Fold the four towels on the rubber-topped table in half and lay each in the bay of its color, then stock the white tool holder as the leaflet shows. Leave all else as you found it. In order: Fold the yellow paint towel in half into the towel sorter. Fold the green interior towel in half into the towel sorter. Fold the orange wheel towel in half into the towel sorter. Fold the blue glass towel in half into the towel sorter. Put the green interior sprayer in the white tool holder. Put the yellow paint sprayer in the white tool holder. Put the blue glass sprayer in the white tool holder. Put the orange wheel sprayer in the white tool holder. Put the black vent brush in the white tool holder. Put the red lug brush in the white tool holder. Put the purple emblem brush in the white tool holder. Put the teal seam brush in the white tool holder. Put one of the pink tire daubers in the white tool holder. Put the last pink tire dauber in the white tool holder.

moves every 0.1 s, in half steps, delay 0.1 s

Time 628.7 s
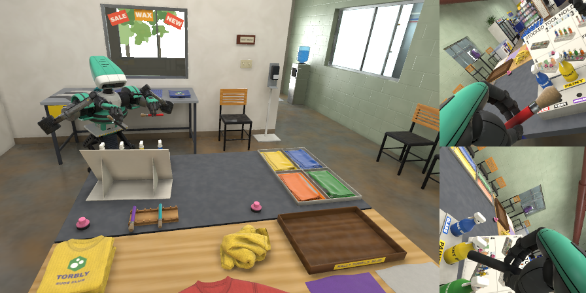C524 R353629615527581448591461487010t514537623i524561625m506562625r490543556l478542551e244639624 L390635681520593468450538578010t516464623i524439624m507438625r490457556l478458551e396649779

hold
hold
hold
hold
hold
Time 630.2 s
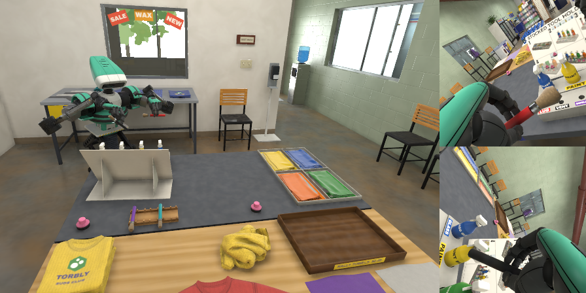C524 R354630618528579446592461491010t515536624i524561625m506561625r490543556l478542551e246640624 L393635681516592465448538576011t516464623i523438625m506438625r490457556l478458551e397650782

R516506531489488502500 L535508504489498515500
R518510532487488501500m500494498 L538510504488498516500t500491497i499504498
R519512534486488502500t501511496i500496499 L539510506486498517500m500504499
R520510533486486502500 L542512506485500519500
R522512534484484503500 L542514506486500520500i500505499m500505499
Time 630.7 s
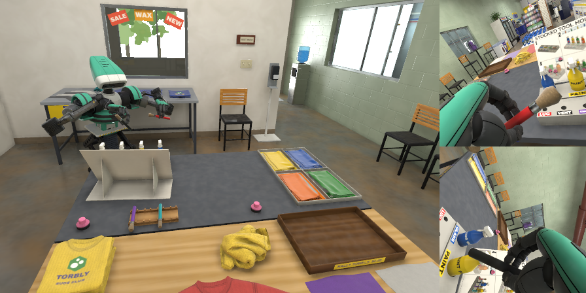C524 R359633626533573440593463506010t516536624i524561625m506561625r490543556l478542551e250642624 L403638681502589455441537572011t515464623i523438624m506438625r490457556l478458551e395655788

R523514533484486503500 L542514506484498522500
R525514531484486503500 L544512504484498522500
R525514529484484503500 L542514503484498522500
R525514526486484502500 L538514504485498519500
R524516522486486502500 L535516504485498519500
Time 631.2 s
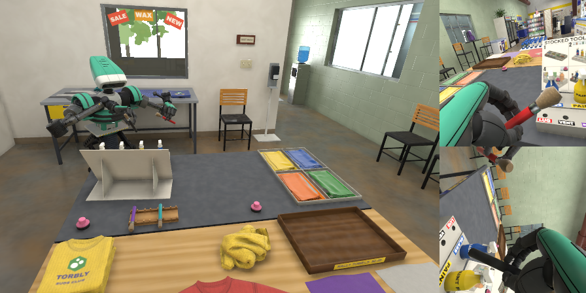C524 R367636634539565435592469524010t516536623i524561625m506562625r490543556l478542551e256644624 L414642681484581444433533567011t515464623i524439625m506438625r490457556l478458551e393660793

R524516516486486502500 L532514504485498519500
R525516507486486502500 L527514503487500519500
R527518503486486502500 L524512500487500519500
R528520502486486502500 L523514499486498517500
R533526498484486503500 L522516494485498519500
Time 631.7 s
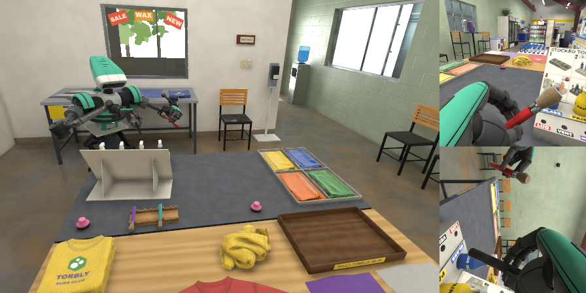C524 R374641636546557432588475540010t516536623i524561625m506562625r490543556l478542551e259647624 L421645681471569434427529562011t515464623i524439625m506438625r490457556l478458551e390665795

R537528497484486503500 L522518492484498522500
R539532496484486503500 L522518489484498522500
R539534496484484503500t500510497 L522522486484500522500
R539536496486484502500 L522520483483500523500
R537534494486486502500 L521520482483498523500
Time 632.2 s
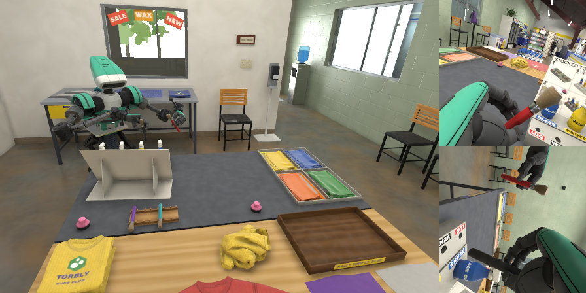C524 R385649635554549432583486555010t516536624i524561625m506561625r490543556l478542551e263649625 L427650678459552425422521558011t515464623i524439625m506438625r490457556l478458551e388671792

R535532491486488502500 L520522480483498523500
R532528494489488502500 L520522480483498523500
R524526495491490502500 L518520479484498522500
R519522494493492501500 L517520477486498520500
R514518495494494500500 L516518478486498520500
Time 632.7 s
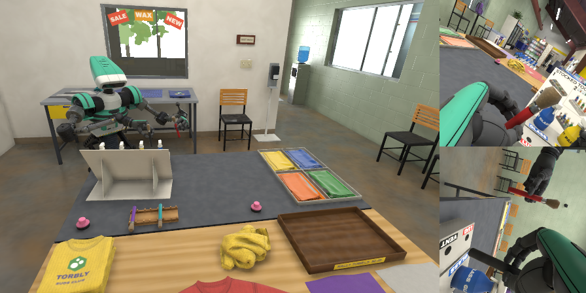C524 R393657633560543433577494564010t516536624i524561625m506561625r490543556l478542551e267651626 L432655671450530419417512555011t515464623i524439625m506438625r490457556l478458551e384676785

R510516496e506498500 L514516480487498519500
R509514495497498500500 L514516483488498516500
R508514493496498501500 L512514484489498515500
R507514496 L508512485492500512500t502491498m500505498
R506514495498498501500 L505508488492500509500
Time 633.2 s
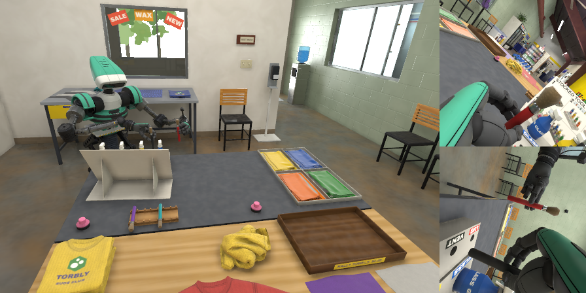C524 R396662631562541433575497566010t516536624i524561625m506561625r490543556l478542551e269652626 L435659666448513416415504553011t515464623i524439625m506438625r490457556l478458551e382679777

R505512496 L503506492495498507500
R503508497499498498500 L503504497497498505500t501490497i499506499m499506498
R503506500 L502500499
R502504499
hold
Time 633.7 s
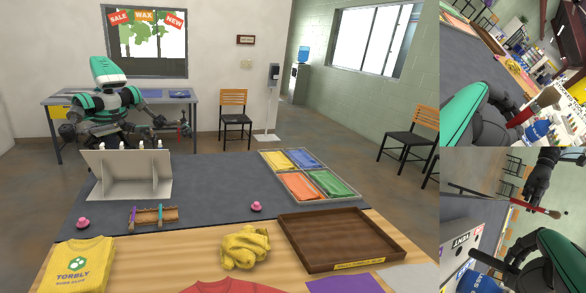C524 R398665630562540433574497567010t516536624i524561625m506561625r490543556l478542551e269653627 L436660664448507415415501553011t516465624i523439625m506439625r490457556l478458551e381679774

R500498500
R500498500498500501500
hold
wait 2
R500500500
R500502500 Lt500489496m500505498
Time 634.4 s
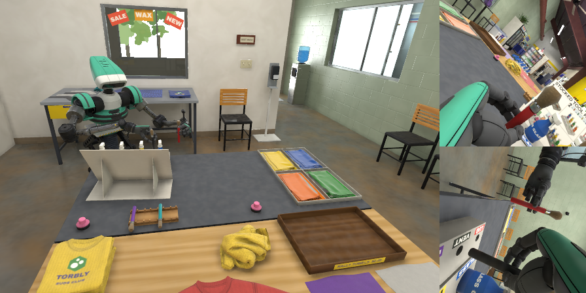C524 R398665630562540433574498567010t516536624i524561625m506561625r490543556l478542551e269652627 L436660664448508415415501553011t516465624i523439625m506439625r490457556l478458551e381679774

R500506500497500500500
R500506500496500501500
R500506500
R500506500497500500500
R500508500496500501500
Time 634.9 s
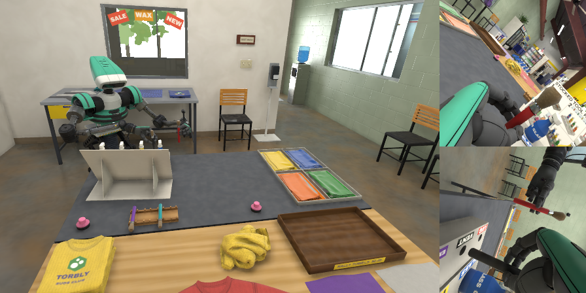C524 R398666630562539432574500567010t516536624i524561625m506561625r490543556l478542551e270653627 L436660664448508415415501553011t516465624i523439625m506439625r490457556l478458551e381679774

R500506500
R500504500
R500504500498500501500
hold
hold
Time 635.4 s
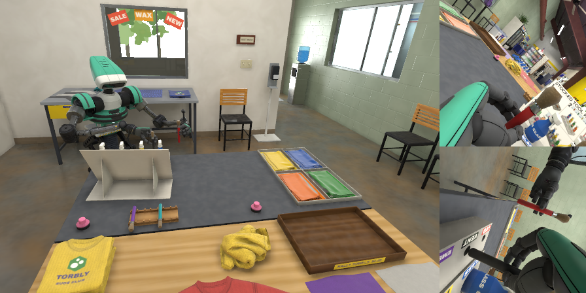C524 R398668630562539431574502567010t516536624i524561625m506561625r490543556l478542551e270654627 L436660664448508415415501553011t516465624i523439625m506439625r490457556l478458551e381679774

hold
Rt499511496
hold
R499500498
R499502498
R500504500
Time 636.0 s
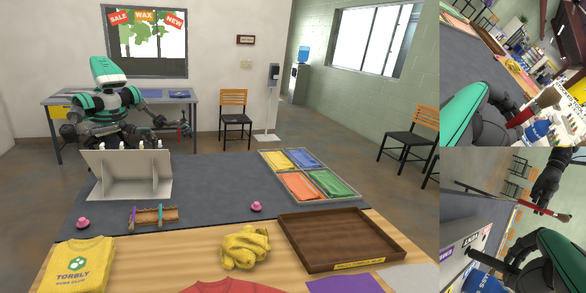C524 R398668630562539431574502567010t515536623i524561625m506562625r490543556l478542551e270654627 L436660664448508415415501553011t516465624i523439625m506439625r490457556l478458551e381679774

R500506500
R500506500
R500506500
R500506500 Lt500489497i499507498
R500506500
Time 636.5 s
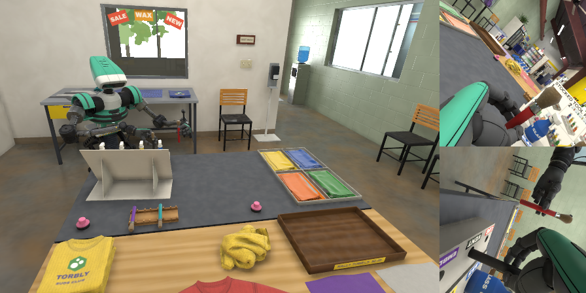C524 R398670630562539431574502567010t515536623i524561625m506562625r490543556l478542551e270654627 L436660664448508415415501553011t516465624i523439625m506439625r490457556l478458551e381679774

R498504501
R498504501
R500504500
hold
hold
